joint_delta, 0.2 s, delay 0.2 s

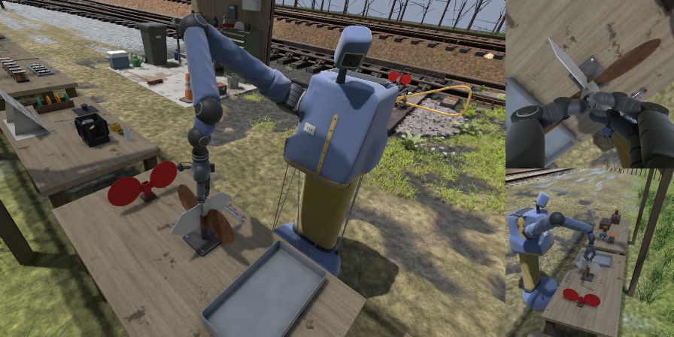R joints 129 27 -131 111 -59 24 -59, 724 -153 254, 0 0 -100, -68 -73 0, 6, tips 0 -16 158, 15 16 160, -15 10 160. Torso joints 624. Base. Camera 1203 503 945, -63 -54 -56, -68 73 6

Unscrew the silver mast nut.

R532478450507556513049494t500505497i500496498m500496498 T499
